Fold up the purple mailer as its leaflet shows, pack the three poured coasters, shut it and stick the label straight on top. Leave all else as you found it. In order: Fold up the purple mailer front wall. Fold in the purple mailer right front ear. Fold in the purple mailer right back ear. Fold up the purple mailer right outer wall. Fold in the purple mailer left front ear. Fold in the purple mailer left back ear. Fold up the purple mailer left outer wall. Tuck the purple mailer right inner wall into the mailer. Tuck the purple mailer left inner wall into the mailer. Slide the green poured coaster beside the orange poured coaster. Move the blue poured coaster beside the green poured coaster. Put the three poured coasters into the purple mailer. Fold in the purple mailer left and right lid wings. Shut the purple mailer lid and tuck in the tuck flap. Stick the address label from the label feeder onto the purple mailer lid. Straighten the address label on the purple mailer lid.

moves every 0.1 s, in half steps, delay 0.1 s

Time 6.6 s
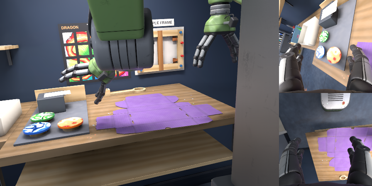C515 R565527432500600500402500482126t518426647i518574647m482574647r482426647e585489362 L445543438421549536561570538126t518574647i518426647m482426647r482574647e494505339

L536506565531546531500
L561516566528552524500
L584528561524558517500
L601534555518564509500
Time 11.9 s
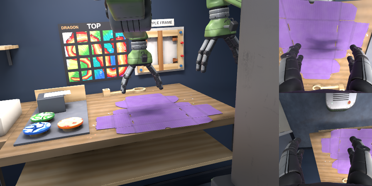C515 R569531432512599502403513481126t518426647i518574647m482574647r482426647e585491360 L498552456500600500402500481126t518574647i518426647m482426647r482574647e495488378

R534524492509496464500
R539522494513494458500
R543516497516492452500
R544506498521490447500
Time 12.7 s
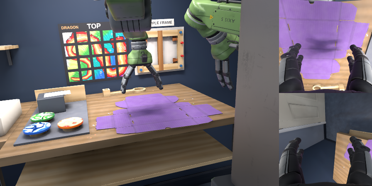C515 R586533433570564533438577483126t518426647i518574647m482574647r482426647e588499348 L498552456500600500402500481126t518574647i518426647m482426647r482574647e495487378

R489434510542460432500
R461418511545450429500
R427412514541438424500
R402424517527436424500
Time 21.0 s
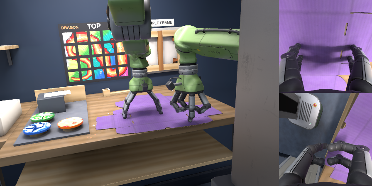C515 R537571417502600494444506582000t500500647i518511608m482511608r482489608e581505358 L499578456500600500402500482126t518574647i518426647m482426647r482574647e496492383

R501498497500500500500 L543500497
R502498499 L547500495
L533504495
L514508493
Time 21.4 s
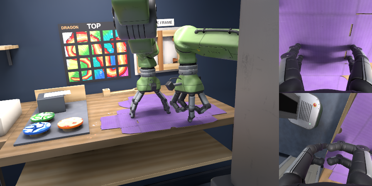C515 R537571417502600493444506583000t500500647i518511608m482511608r482489608e581505358 L507578456500600500402500482126t518574646i518426647m482426647r482574646e499492383

L503512492
L499516489
L499516489
L499516489
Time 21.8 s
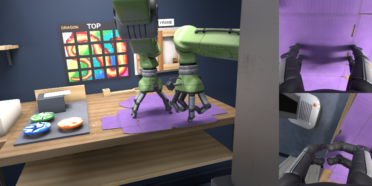C515 R537571417502600494444506583000t500500647i518511608m482511608r482489608e581505358 L507578456500600501402500482126t518575646i518426647m482426647r482575646e500492383

Lt500498501r500498501
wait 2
R500516500 L499522489m500499500
R499542503500498500500 L499530489
R501556506 L499532489t500497501
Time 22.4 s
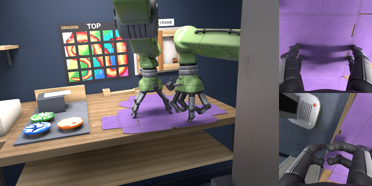C515 R537574417502600493444507582000t500500647i518511608m482511608r482489608e580506359 L507578456500600501402500482126t518575646i518426646m482426647r482575646e500492383

R500560509500498500500 Lr500497501
R498544523
R495522540
R494496538502498504500
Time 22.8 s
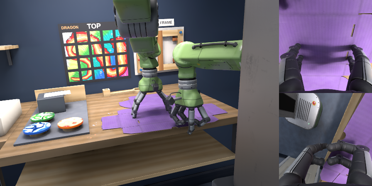C515 R537584420502600493443507582000t500500647i518511608m482511608r482489608e578507364 L507578456500600501402500482126t519575646i518426646m482426647r482575646e499491384

R497482521503492505500 Lt500496501
R498468510508484507500 Lt500496502
R499458512512478510500e516506479 Lr500496502
R500454518508466516500e515506486
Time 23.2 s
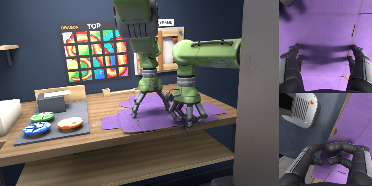C515 R536580424498600497436501577000t500498648i518511608m482511608r482489608e579508362 L507578457500600501402500482126t519575646i518426646m482426647r482575646e500492384

R500454527503452521500t500504498e512500501 Lt499495502
R498456537503442525500e507498514 Le501506497
R496460542505438529500t499505498 Li500501501
R496468546508436530500t499505498 Lr500496501
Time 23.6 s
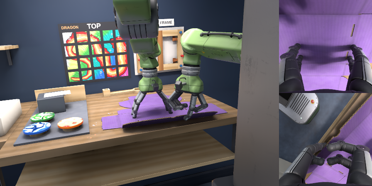C515 R535572429483599497414487550000t501498648i518511608m482511608r482489608e581508363 L507578457500600501402500482126t519575646i518425646m482425647r482574647e500492384

R496476551511434528500 Lt499495502
R494488556515438526500t498506497
R493502559516444523500t498507496
R492516555515454522500t497506496r500499502
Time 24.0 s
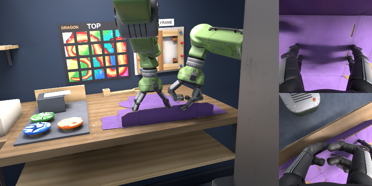C515 R534567438467594494406467505000t502497649i518511608m482511608r482490606e581507372 L507578457500600501402500482126t518575647i518425646m482426647r482574646e500492384

R493524550512466519500t498508495r500498503 Li500502501m500501500
R514510524507480510500t498504497
R545486491504492500500t498501498r500499501 Lt499494502
R572480469503498492500 Lt499494502m500501500
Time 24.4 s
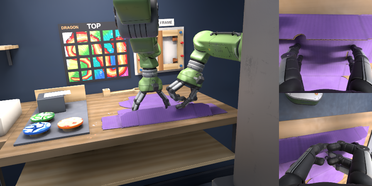C515 R535569445459591492411458482000t500507643i518511608m482511608r482489609e582507375 L507578457500600501402500482126t519575646i518425647m482426646r482574646e500491384

R585490460503500487500t499498500r500500499 Lr500496502
R594506460504500485500t499497501
R602520463502502481500t500496501
R577520475500502487500t500494502 Li500503501
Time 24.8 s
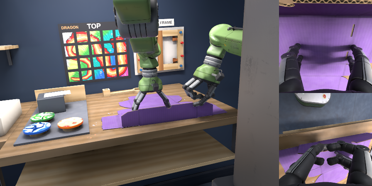C515 R554568437467594495408467481000t500505643i518511608m482511608r482489608e588510364 L507578457500600501402500482126t518575646i518425647m482426646r482574646e500491384

R535510489499500494500t500498502
R509504500t500498502 Lt499493502
R501502502t501498502
Lm500501501r500495502
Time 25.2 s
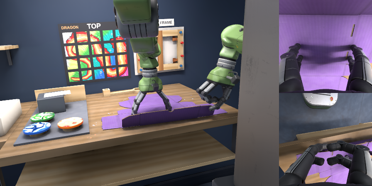C515 R562570435471596495406471481000t500502646i518511608m482511608r482489608e588510362 L507578457500600501402500482126t518575646i518425646m482426646r482575646e500492384

hold
R499502503 Lt499493503i500504502
R498502505
hold
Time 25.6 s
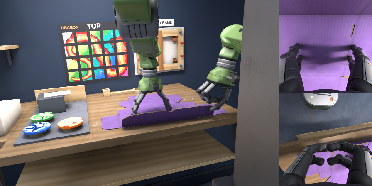C515 R562570435471596495406471481000t501500647i518511608m482511608r482489608e588510362 L507578457500600501402500482126t518575646i518425646m482426646r482574647e500492384

R500502504 Lt499492503
hold
Li500504502
R501504502495500498500
R505514502479500493500 Li500505502
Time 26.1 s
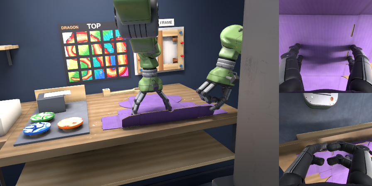C515 R562570435472596495406471482000t501500647i518511608m482511608r482489608e588510363 L507578457500600501402500482126t518574646i518425646m482426646r482574647e500492384

R504514512473494491500 Lm500502501
R495492540495480498500
R483474560519468506500
R464472558531456509500
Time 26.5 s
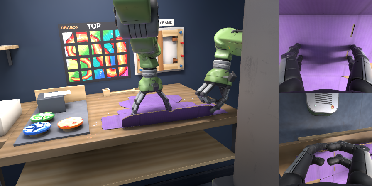C515 R562570440475596484407472475000t501500647i518511608m482511608r482489608e586506375 L507578457500600501402500482126t518575646i518425646m482426646r482574647e500492384

R447480542533446508500t499501500 Lt499491503
R435492521530436507500 Li500505502
R432504502525432506500
R440514487520430504500t499502499 Lr500495502
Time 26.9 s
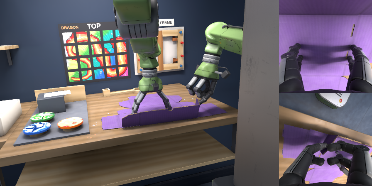C515 R550567447474596495429477434000t500499647i518511608m482511608r482489608e583508376 L507578457500600501402500482126t518575646i518425646m482426647r482574647e500492384

R453518476518432505500 Li500506502
R467520469517440503500
R483514475511462504500t500501499
R504488504496508506500
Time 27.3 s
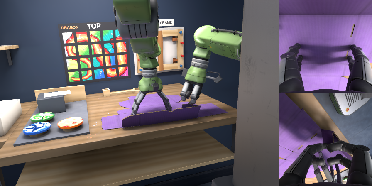C515 R541570442474596495467486407000t500500647i518511608m482511608r482489608e581510372 L507578457500600501402500482126t518575646i518425646m482426647r482574647e500492384

R528460531484548508500
R557434534476568510500t500501500 Lr500495501
R571434536474570515500t500500501 Lt499490503
R566472566483560520500 Li500507502
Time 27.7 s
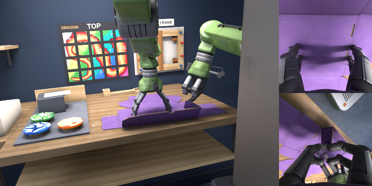C515 R549560447466594495439473425000t500501646i518511608m482511608r482489608e585506376 L507578457500600501402500482126t518574646i518425646m482426646r482574646e500492384

R552514597491548522500 Lm500503501
R542538613498542523500 Lt500490503i500507503r500495502
R538546617503540523500
R537548616504538522500
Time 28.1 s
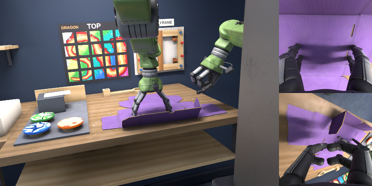C515 R559563467450586503423457453000t500501647i518511608m482511608r482489608e591502390 L507578457500600501402500482126t518575646i518425646m482426646r482574646e499492384

R532540602505534520500
R518524560503520510500 Li500508503
Lr500495502
R499502503 Lm500503502
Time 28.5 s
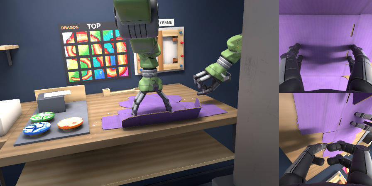C515 R564569484441580514421448467000t500500647i518511608m482511608r482489608e595496402 L507578457500600501402500482126t519575646i518426646m482426646r482574646e499492384

Lt499489504
R498508501502500499500
R496526500504500500500
R496540500507500501500 Lr500496502
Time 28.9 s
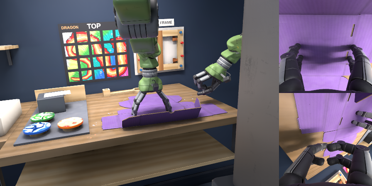C515 R564570483442580515421449466000t500500647i518511608m482511608r482489608e595497401 L507578457500600501402500482126t519574646i518426646m482426647r482574646e499492384

R496546500507500501500 Lm500503501
R494540501507500501500
R483524497 L498534487i500508503
R477508498
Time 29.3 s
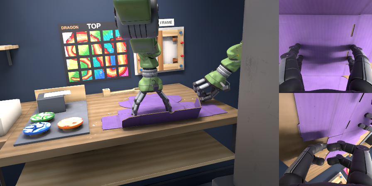C515 R562578483441578519422450464000t500500647i518511608m482511608r482489608e594498401 L507578457500600501402500482126t519575646i518426646m482426647r482574647e499492384

R484500499499500503500 Lt499488504m500503501
R494494501498498505500
R497492504497496508500 Lr500495502
R497486504497496513500
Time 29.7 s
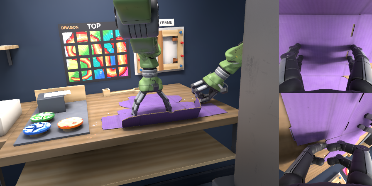C515 R560578482439577518423448463000t500498648i518511608m482511608r482489608e594497402 L507578457500600501402500482126t519575646i518426646m482426647r482574647e499492384

R495478503497494517500t501502498 Lm500503501
R488470499497494517500t501503498
R477462498497494513500t501505497
R479466497
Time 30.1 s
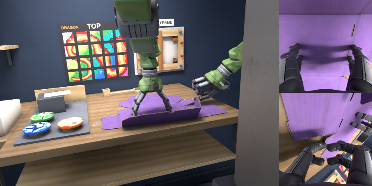C515 R559572483431571514430439462000t500497648i518511608m482511608r482489608e596494405 L507578457500600501402500482126t519575646i518426646m482426647r482574647e499492384

R507494501501502493500t501505498
R534524506503508483500
R529546506504508480500t500500501
R506550504503506483500t500498501
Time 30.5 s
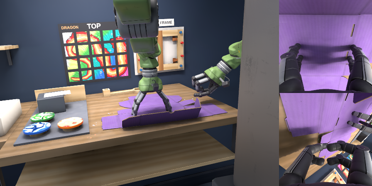C515 R562572483436575517426445463000t501502645i518511608m482511608r482489608e595497402 L507578457500600501402500482126t518574647i518425646m482426646r482574647e500492384

R477534498
R462510496500500500500
R473492495497498508500 Li500509504
R487478500497496513500 Lr500496502
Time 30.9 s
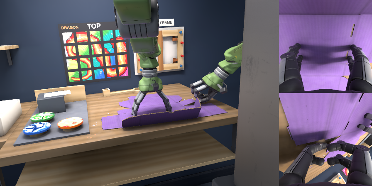C515 R558578482439577518423448463000t501499647i518511608m482511608r482489608e593498401 L507578457500600501402500482126t518574647i518425646m482426646r482574647e500492384

R487466500498494514500 Lt499489503
R477460498497494513500t499501500
R462460496497496508500
R448466494t499502500
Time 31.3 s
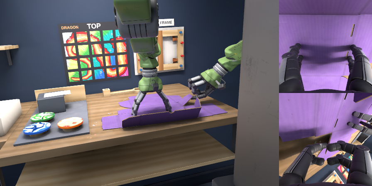C515 R554570481432572514429441462000t500499647i518511608m482511608r482489608e592498401 L507578457500600501402500482126t518574646i518426647m482426646r482574647e499492384

R437478493501502497500 Li500509503
R433494495503504492500 Lt499490504
R434514497503504487500t500502499
R441530498503506487500
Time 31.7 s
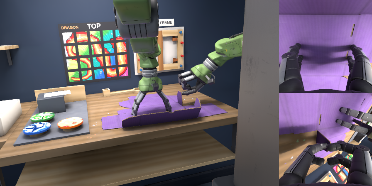C515 R541567480435574516426444462000t500500647i518511608m482511608r482489608e586500396 L507578457500600501402500482126t518574647i518426647m482426647r482574647e500492384

R452542497503506487500 Li500509503r500496501
R470536497501504488500 Lt499490503
R499494503502504490500
R533456504501508488500t501499500 Lr500496501
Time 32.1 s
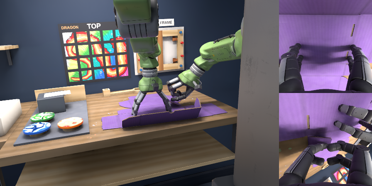C515 R533573479442579519420451464000t500502646i518511608m482511608r482489608e582501394 L507578457500600501402500482126t518574647i518426647m482426647r482574647e500491384

R568440498496518487500
R589448492487532487500
R590472484472554489500 Lt499491503
R579496479461570493500
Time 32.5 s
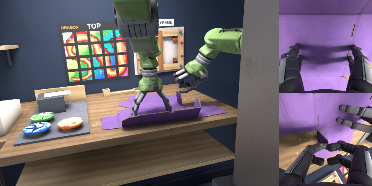C515 R548562478454585524411457482000t501501646i518511608m482511608r482489608e586503387 L507578457500600501402500482126t518574647i518426647m482426647r482574646e500491384

R569510477458576496500e510504488 L498534487e500508496
R565514477458578496500 Le501508497
R565516477458578496500
R565512479458578496500 Li500509503r500496502
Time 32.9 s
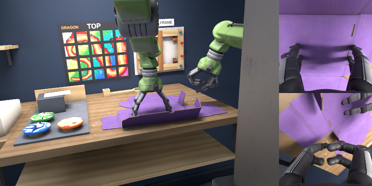C515 R563563473469593519418464544000t501501646i518511608m482511608r482489608e588502385 L507578457500600500402500482126t518574647i518426647m482426647r482574646e500491384

R567514478458580496500
R564514480458578496500
R563514478458578496500
R556510482462568496500 Lm500502502
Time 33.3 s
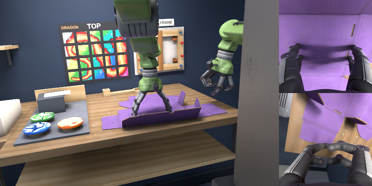C515 R578566468478598504457487589000t501500646i518511608m482511608r482489608e591498390 L507578457500600501402500482126t518574647i518426647m482426647r482574647e500491384

R533508490479540497500
hold
R498502501 Lt499491503m500502501
hold
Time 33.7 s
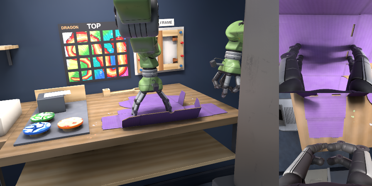C515 R584567465480598497480499598000t501500646i518511608m482511608r482489608e593496392 L507578457500600501402500482126t518574647i518426647m482426647r482574647e499491384

R498508501 Lm500502500
R499526503
R499544503
R496550502
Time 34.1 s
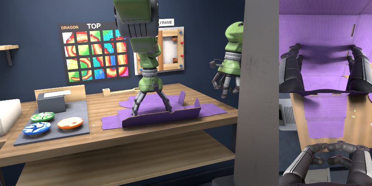C515 R584571465480598496480500598000t501500646i518511608m482511608r482489608e593497393 L507578457500600501402500482126t518575647i518426647m482426647r482574647e500491384

R494544501
R481526498
R477508498500500500500
R484496499499500503500 Lt500491503
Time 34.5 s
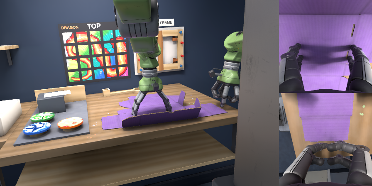C515 R581578465480598496480500598000t501500646i518511608m482511608r482489608e591498393 L507578457500600501402500482126t518575647i518426647m482426647r482574647e500491384

R494490501498500505500
R496488502498500510500t500499501 Lr500495502
R498484501498500514500e513502503
R498480501496500524500 Lt499491503m500501500
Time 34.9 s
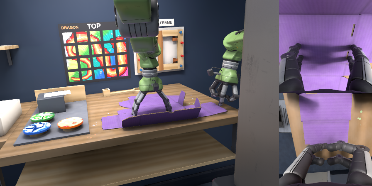C515 R580576465475597495480500598000t500500646i518511608m482511608r482489608e593497393 L508578457500600501402500482126t519575646i518426647m482426647r482574647e499491384

R496476500494500532500t501499501
R488472499492500542500
R481472498493498548500 Li500508503
R473476495499498552500
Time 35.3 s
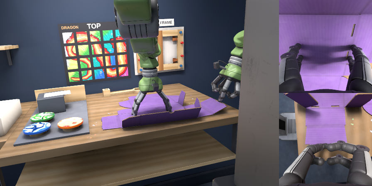C515 R579570465452587491480499598000t500501646i518511608m482511608r482489608e599494398 L508578457500600501402500482126t518575646i518427647m482426646r482575647e499492384

R468482494507498550500 Lr500494502
R462488492511498539500
R461486493512492525500
R469466495520478504500
